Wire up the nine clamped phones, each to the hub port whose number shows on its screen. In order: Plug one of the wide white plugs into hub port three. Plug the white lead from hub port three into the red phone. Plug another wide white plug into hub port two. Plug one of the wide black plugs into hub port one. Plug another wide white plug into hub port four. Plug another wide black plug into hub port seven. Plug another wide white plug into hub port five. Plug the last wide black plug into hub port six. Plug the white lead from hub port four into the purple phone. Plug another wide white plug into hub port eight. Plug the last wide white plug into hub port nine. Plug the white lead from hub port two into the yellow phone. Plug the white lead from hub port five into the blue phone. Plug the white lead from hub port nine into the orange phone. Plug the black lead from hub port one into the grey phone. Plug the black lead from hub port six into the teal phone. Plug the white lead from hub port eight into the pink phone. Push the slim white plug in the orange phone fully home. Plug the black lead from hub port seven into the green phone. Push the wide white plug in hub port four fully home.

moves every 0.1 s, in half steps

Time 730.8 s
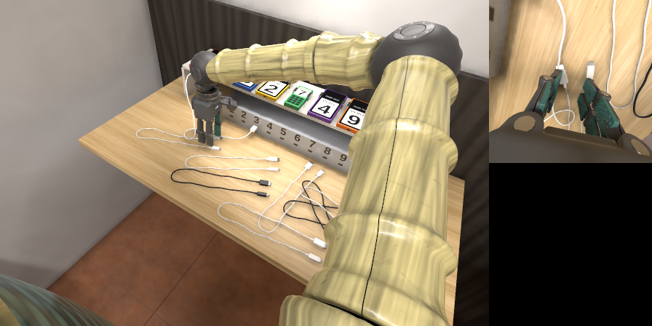C546 R481648421500600500462500408040e565545348

R496504502500478500500
R496504502500478500500
R496502500500476500500
R496502500500476500500
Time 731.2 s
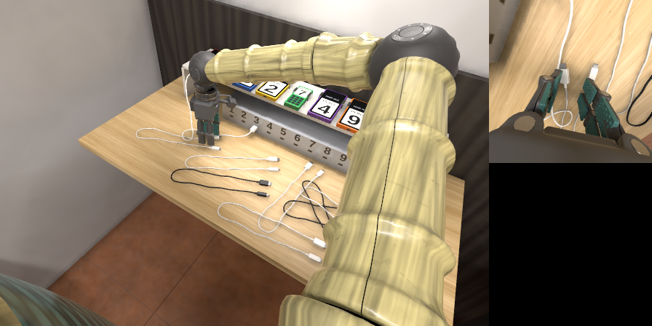C546 R481648421501600500478500403040e565545348

R496502500499478503500
R496502502499478503500
R498498501500478500500
R496498502502478499500
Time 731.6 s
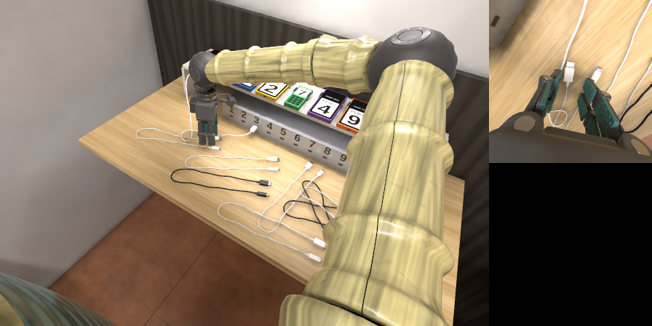C546 R480649421500600500494500400040e565547349

R496498500500478500500
R496500500500480500500
R498500501500484500500
R498500501500488500500
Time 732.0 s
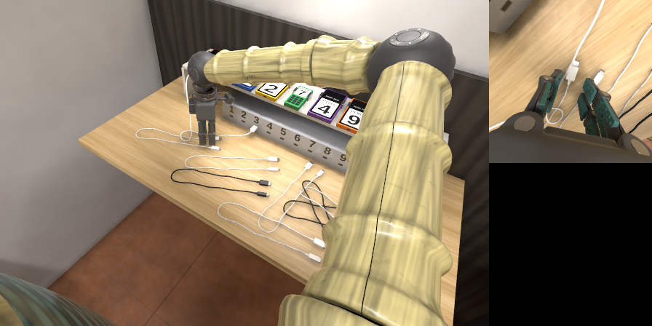C546 R479649422500600500508500400040e565547349

hold
hold
hold
R500506504500500500486
R499510507500500500460
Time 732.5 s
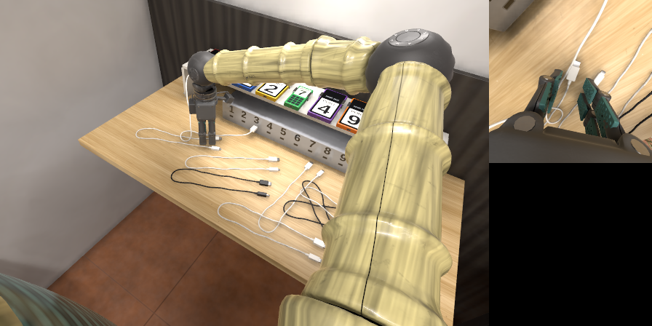C546 R479649422500600500509500400037e564548349

R499510507
R499504503
R499508498
hold
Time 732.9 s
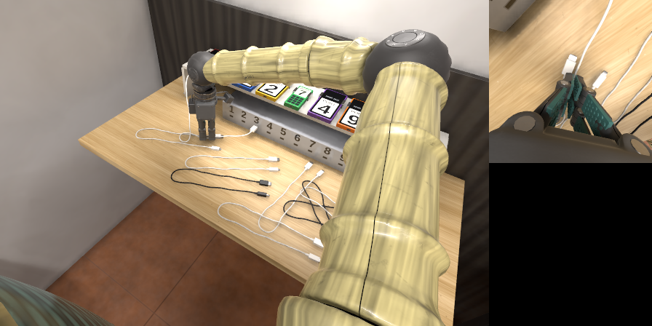C546 R479649423500600500509500400003e564548349

hold
hold
hold
R500502500500500500511
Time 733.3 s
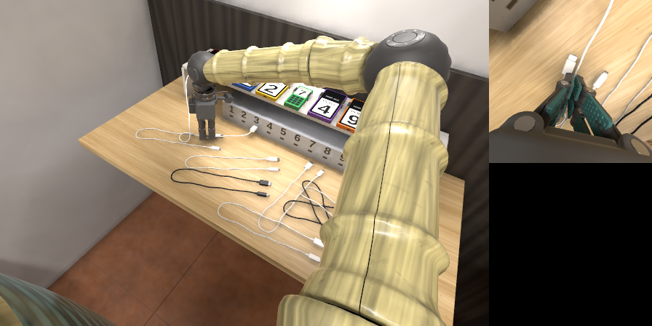C546 R479649423500600500509500400003e564548349

hold
hold
hold
R500500500
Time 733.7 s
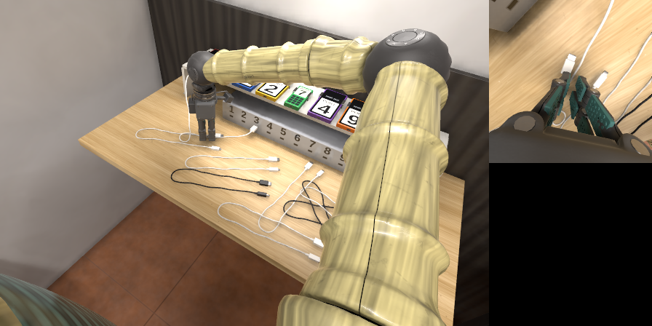C546 R479649423500600500509500400013e564548349

R500486500
R500468500500500500526
R500454496
R501452493
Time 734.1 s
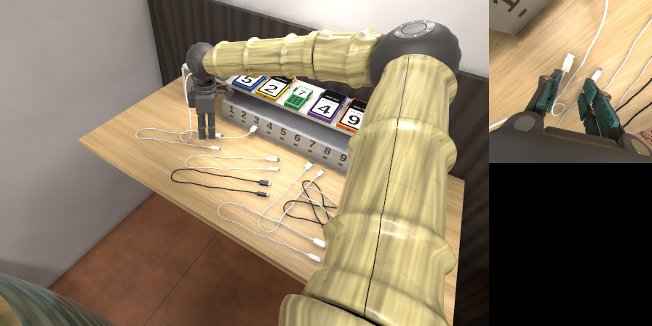C546 R479642422500600501509501400040e565544348

R501464493498500501500
R500480496
R499492498
hold
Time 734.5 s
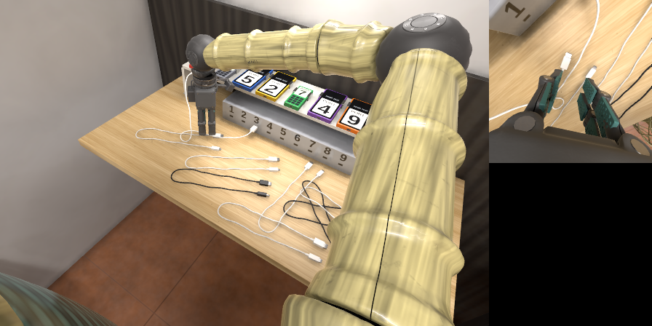C546 R480638421500600500509500400040e566542347

hold
hold
R501516513500506500486
R504532526500514500500
R505544528500514500500
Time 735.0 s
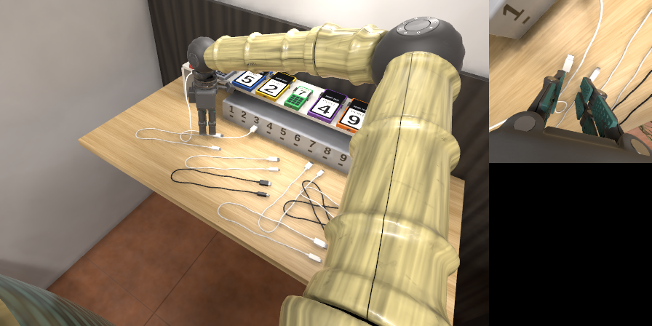C546 R480641424500600499504499400025e564544348

R505544522502510499500
R504538509502506499500
R502528504
R500516500
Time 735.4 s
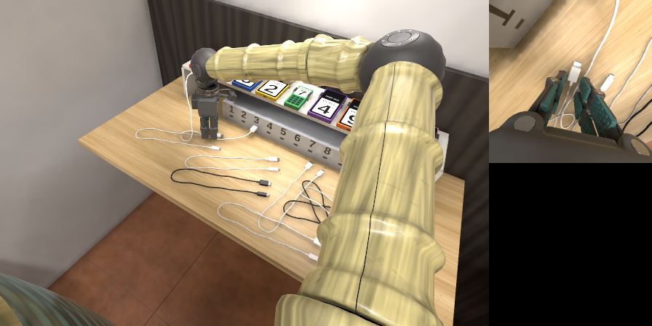C546 R481650427500600500499500400026e562549350

hold
hold
R498502501500500500474
hold
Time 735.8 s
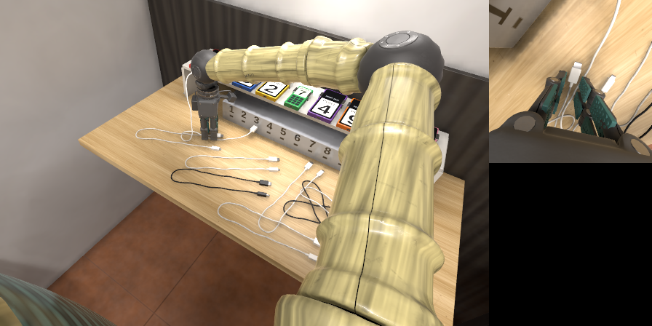C546 R481650427500600500499500400023e562549350

hold
hold
hold
hold
R500482500
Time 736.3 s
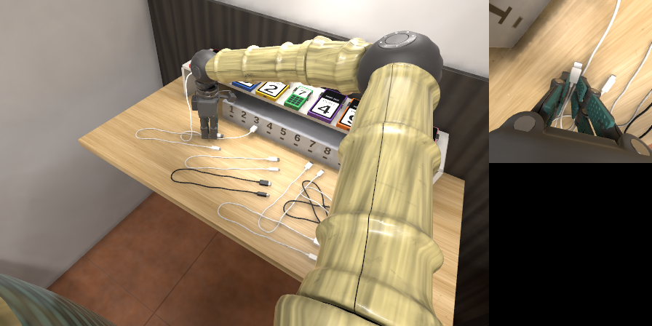C546 R481650427500600500499500400015e562549350

R500458500500498500500
R505426496500490500500
R510402492500480500500
R516388487500470500500
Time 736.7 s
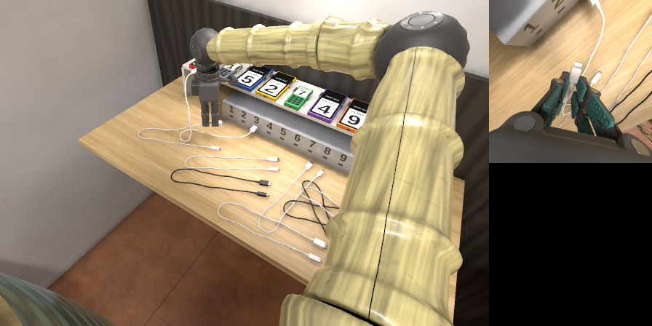C546 R482633426500600501510501400015e565541348

R519388484500458500500
R528410478498442501500
R537436474497428499500
R542472472499420498500
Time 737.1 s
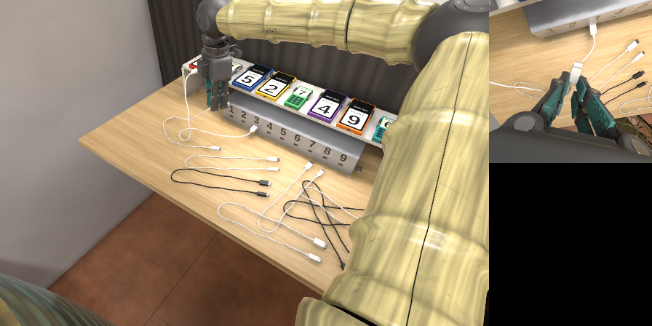C546 R489615421500600500553500415015e573533341

R539504473500422500500
R534546484498436501500
R532580498498454501500
R524600512500474500500
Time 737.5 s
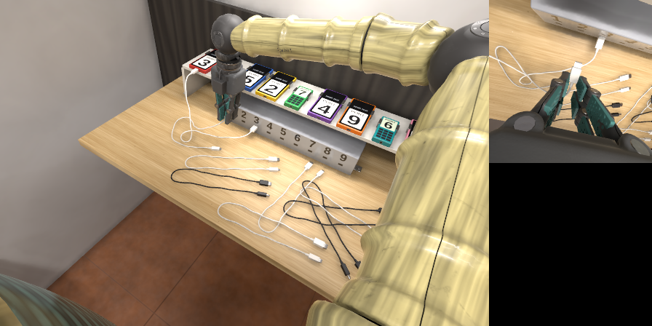C546 R496627419499600499584500445015e581539338

R516600519
R509580518e493548514
R507556512e497534508
R505532507e498522505
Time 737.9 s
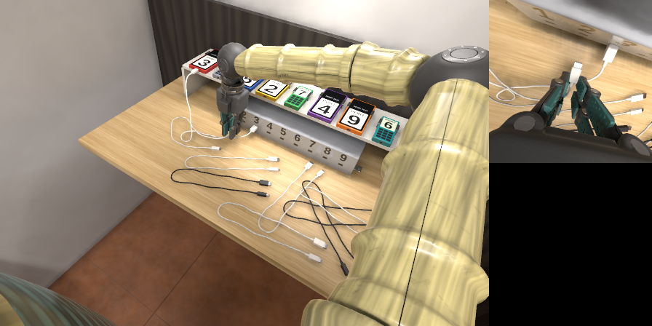C546 R499643422500600500584500447015e580549341

R502516504
hold
hold
hold
hold
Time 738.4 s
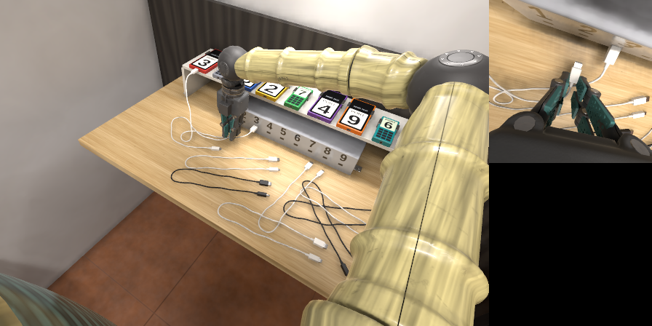C546 R499644422500600500584500446015e580551341

hold
R504500516
R511498532499500498500
R513498536
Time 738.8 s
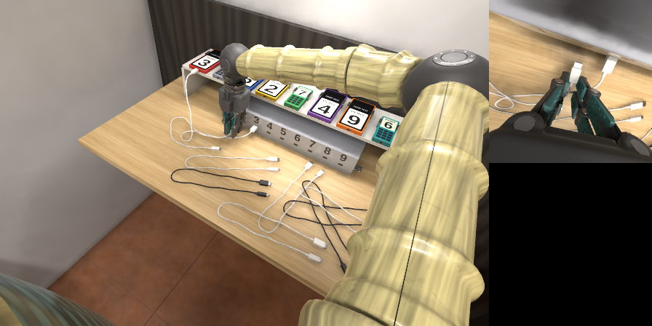C546 R500644427500600499584500446015e578551342

R514500533502500499500
R515500526
R512498519
R505498511
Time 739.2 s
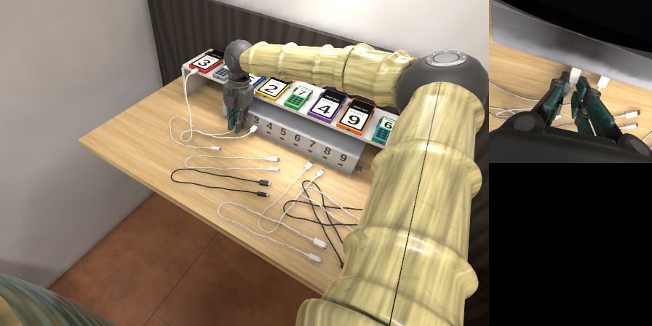C546 R503644431500600500584500446015e577552343

hold
R502500504
hold
hold
R503500507
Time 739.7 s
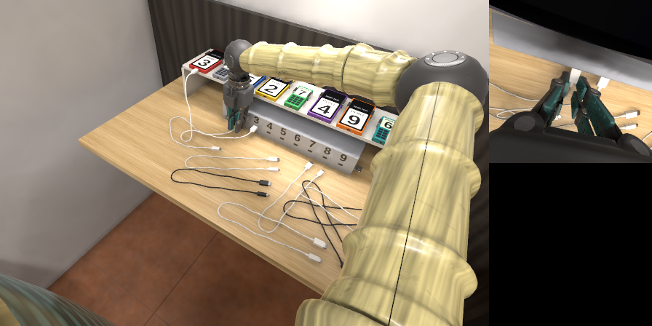C546 R503644432500600500584500446015e576552343

R507500512
R509500516
R511500517
hold
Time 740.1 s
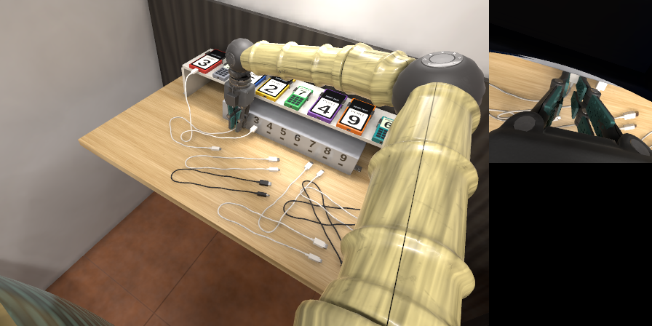C546 R504644433500600499584500446015e576553344

R507500512
hold
hold
R502500504
R499500498
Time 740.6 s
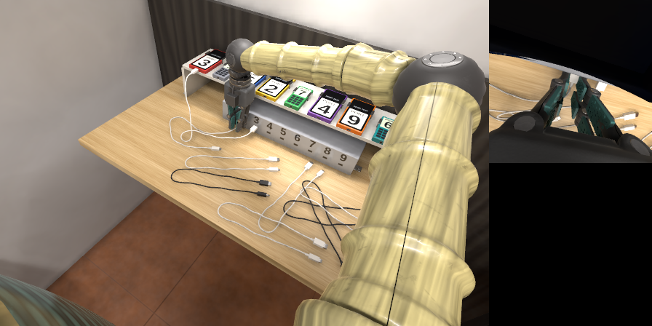C546 R504644433500600500584500446015e576553343

hold
R499498498
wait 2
R499498498499500498513
hold
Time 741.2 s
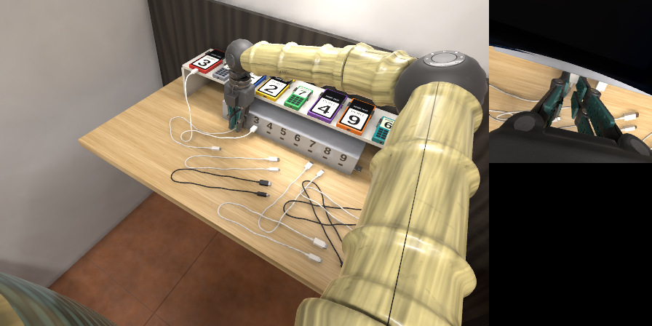C546 R504644433500600500585500447015e576552343

hold
hold
R497490497
R492472490
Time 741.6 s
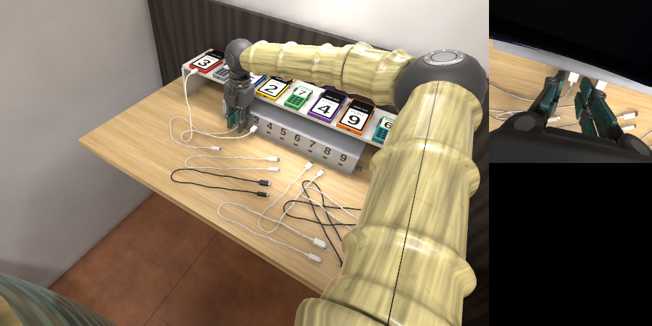C546 R504643432501600500585499447028e576551343

R494444479500506500512
R500416468500514500500
R509406449500526500500
R521414429500542500500
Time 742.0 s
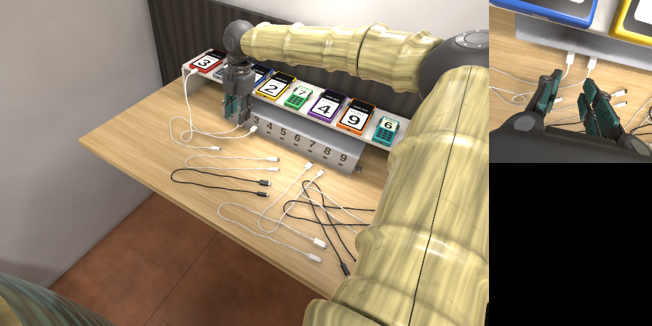C546 R504628425501600500578500438040e581542338

R530444410498558501500
R536478392498570501500
R537506385498574501500e573486431
R538520383498574501500
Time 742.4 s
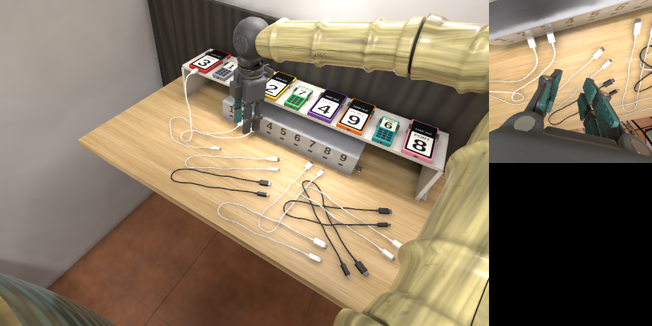C546 R510621404501600501541500409040e596534325

R537534390498572501500
R534550398498566501500
R527560418498554501500
R518556443498536501500
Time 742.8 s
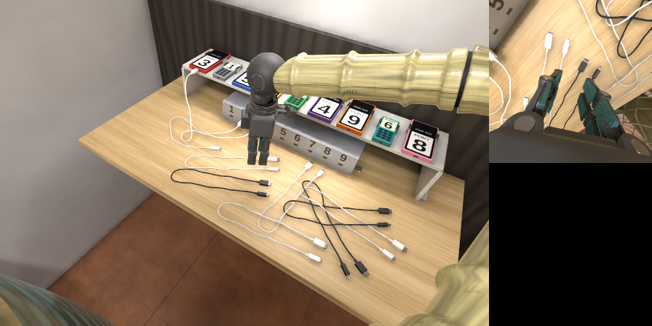C546 R518631382500600501494501400040e608535312

R510540466498522501500
R504524483498512501500
R501512493
R499504498
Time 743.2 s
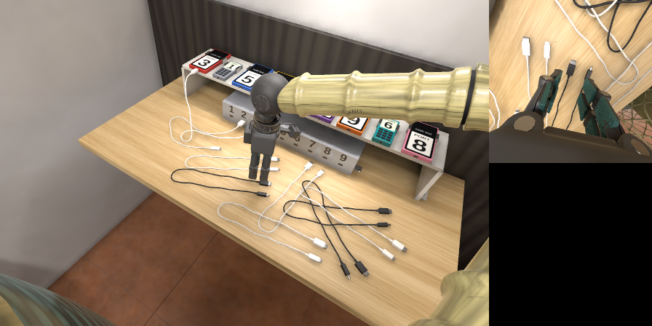C546 R519637377500600500483500401040e610538310

hold
hold
R496522502500502500486e500516506
R493544505e495524515
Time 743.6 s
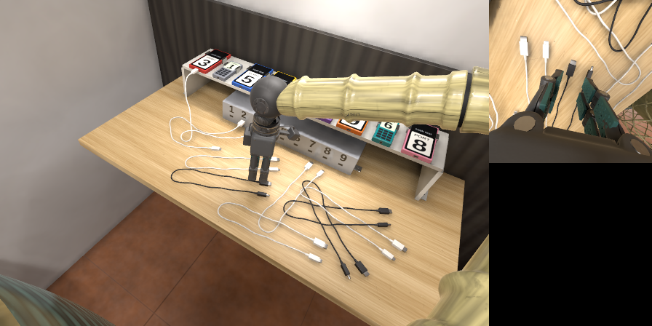C546 R519640377500600500482500402029e610539311

R494554507e492526518
R496548506e492524516
R498542501500502500500
R499532498
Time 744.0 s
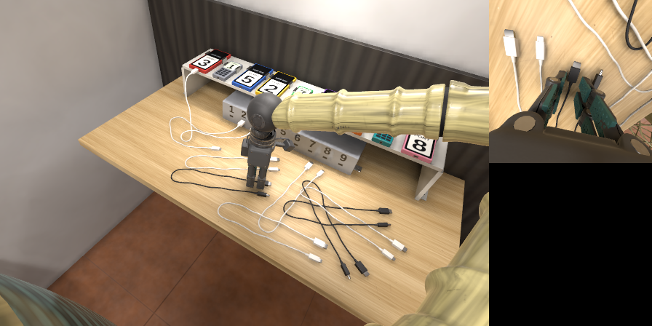C546 R518651378500600499481499402026e608544315

R499518498
hold
R500508500500500500490
R500508500500500500490
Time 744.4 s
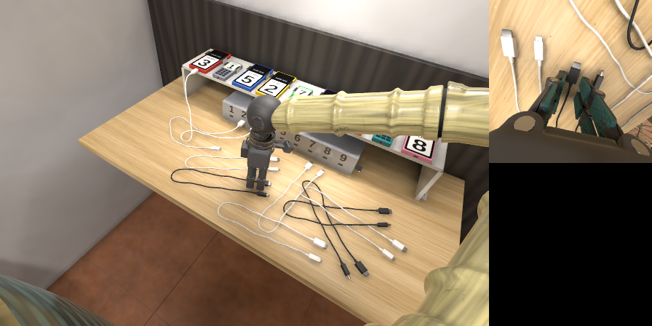C546 R518651378500600500481500402022e608544315

R500508500500500500490
R500508500500500500483
hold
hold
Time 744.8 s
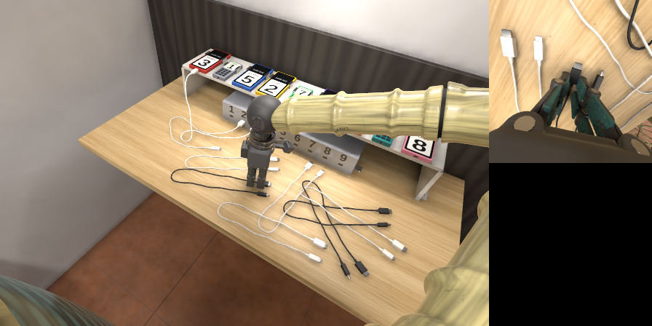C546 R518651378500600500481500402015e608544315

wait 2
R500488500
R498462501500498500500
R492422507500494500500
R486394514500488500500e498456490
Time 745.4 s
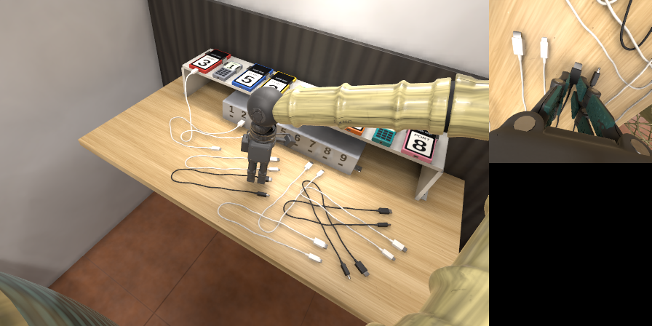C546 R518643379500600500483500401015e608540314

R480384525500480500500e488454498
R472390537500472500500e475456512
R455412559499456498500
R437440580499440498500
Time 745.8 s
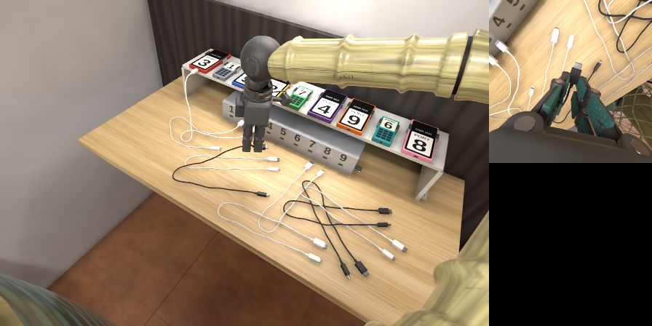C546 R512620387500600500506500400015e603531316

R426474595500428500500
R424498600500424500500
R426510599503424501500
R426514599503424501500
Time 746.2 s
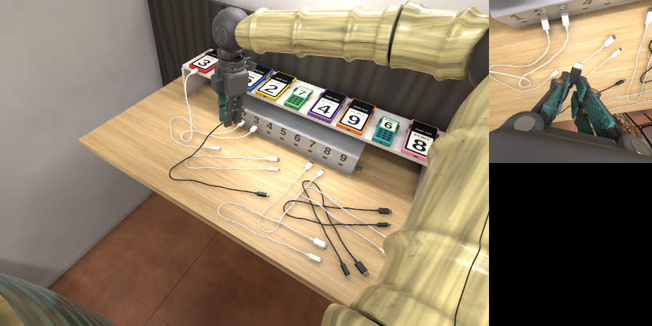C546 R496617408500600499557499418015e585533333

R436534593503434501500
R453560582502448499500
R483588559503470501500
R506604536503488501500
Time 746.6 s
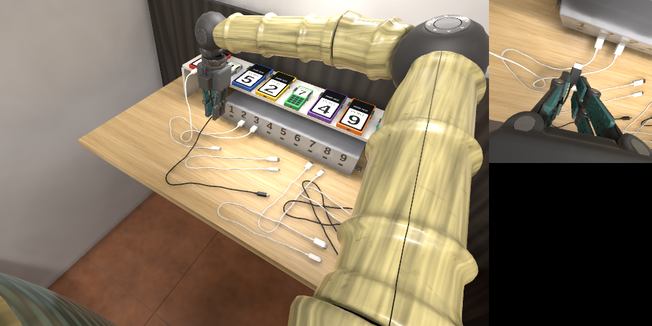C546 R486629426500600499584499446015e570543345

R515592520
R512568514
R506542508502502499500
R503522503
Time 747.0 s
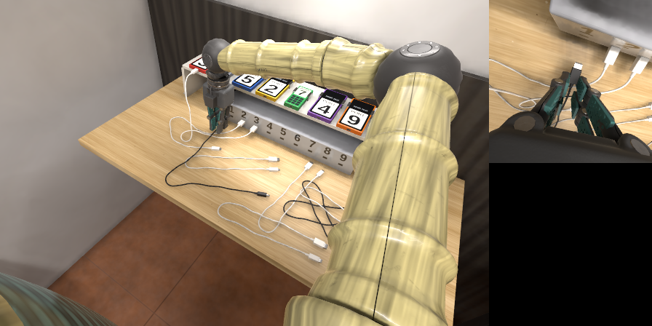C546 R488644429500600499585500447015e569551347

hold
hold
hold
hold
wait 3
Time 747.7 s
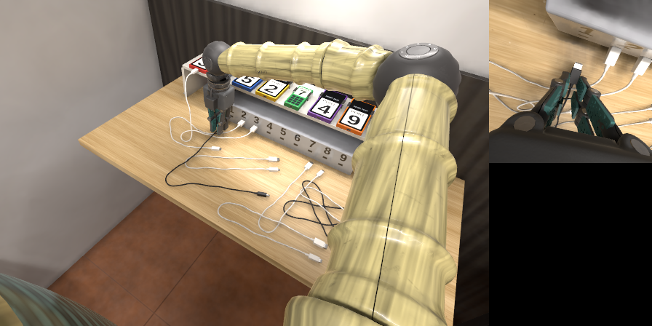C546 R489645429500600500584500446015e569552347

hold
R500500500
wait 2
R506500515
R512500530502498499500
R513500536
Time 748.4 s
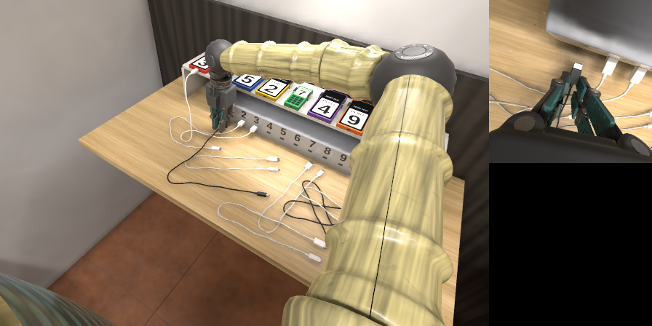C546 R490645433500600500585500447015e568552348

R513500531
R512498525
R512498519
R506500510
